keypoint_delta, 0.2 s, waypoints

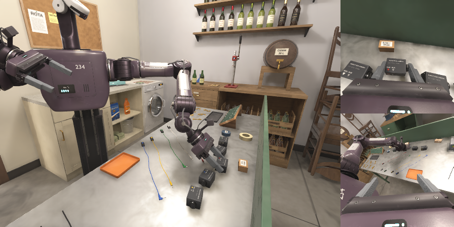R -382 72 565, 83 53 19, -1 35 -94, 110. L 197 378 523, 69 64 -33, -43 0 -90, 59. Camera 400, 0 32 95, 100 -1 0

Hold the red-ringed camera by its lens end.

R500500500500500501500500501 L494465501503500508495500490
